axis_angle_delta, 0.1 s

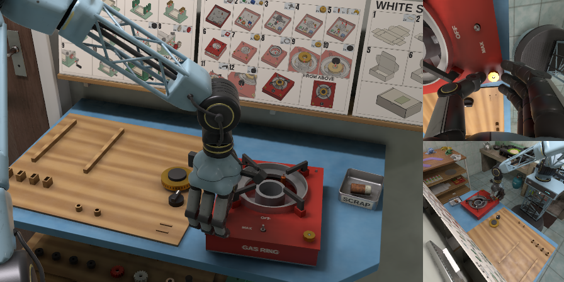R 560 -132 87, -1 0 -100, -100 8 0, 31, tips 0 -28 176, 30 23 177, 0 27 178, -30 23 178. Camera -261 -446 857, 78 31 -55, 37 -93 0

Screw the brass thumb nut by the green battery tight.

position: 0.0 0.0 0.1; rotation: 0.00 0.00 1.00 18.5; gripper: 3.4; thumb: 0.0 -0.2 0.0; index: 0.0 0.4 0.1; middle: 0.0 0.1 0.0; ring: 0.0 0.4 0.1
